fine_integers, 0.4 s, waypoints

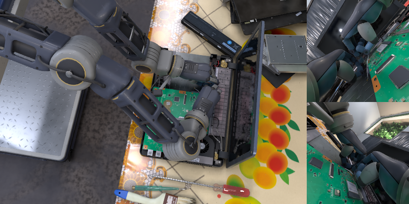R 871 -110 32, 23 58 -78, 28 73 62, 0, tips 17 37 67, 14 40 105, 5 36 62, -8 34 56. L 877 -85 17, 60 -2 -80, -80 4 -60, 0, tips 14 -33 91, 16 -44 92, 6 -38 53, -9 -36 47. Camera 790 -483 936, -8 33 -94, 99 16 -2
87097,-11007,3164,5247,28079,9743,0,1740,3673,6748,1444,4016,10453,518,3633,6239,-845,3376,5579,87683,-8535,1670,-18136,18984,-6292,0,1433,-3313,9099,1577,-4352,9237,558,-3806,5287,-875,-3606,4693

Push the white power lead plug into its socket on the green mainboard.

87112,-11015,2902,5249,28081,9741,0,1738,3683,6738,1424,3993,10500,520,3625,6239,-861,3392,5577,87662,-8944,1678,-18120,19029,-6311,15,1568,-4226,8568,1801,-3411,8598,558,-3809,5279,-871,-3557,4707
